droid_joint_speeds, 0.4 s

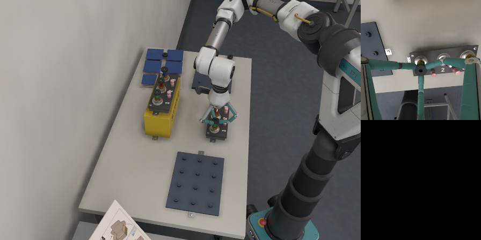R joints 44 85 -70 129 -110 72 23, 282 -321 58, 0 0 -100, -92 -39 0, 23, tips 0 -18 166, 15 9 167, -15 9 167. Torso joints 479. Base. Camera 743 461 1063, -25 -63 -74, -94 35 2

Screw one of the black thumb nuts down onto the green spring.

[0.15, 0.00, -0.16, 0.00, 0.00, -0.01, 2.06, 0.95, 0.000, 0.000, 0.000, 0.000, 0.000, 0.000, 0.000, 0.000, 0.000, -0.001, 0.000, 0.000, 0.000]
